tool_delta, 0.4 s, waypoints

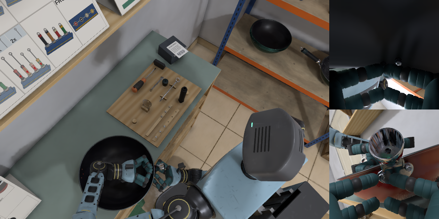R 30 1027 218, -95 -32 -5, -15 32 94, 11, tips 19 -14 109, 19 14 109, -19 7 108, -19 -14 107. L 40 992 228, 98 20 9, -13 21 97, 0, tips 19 7 109, 19 -8 108, -19 -6 108, -19 6 108. Base. Camera 1090, 8 88 46, 100 -9 0

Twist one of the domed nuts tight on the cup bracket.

R500500500500500500502t500499500i500501500m500507502r500499502 L500501500500500500514t500508500i500494501m500493500r500507500 B500500500
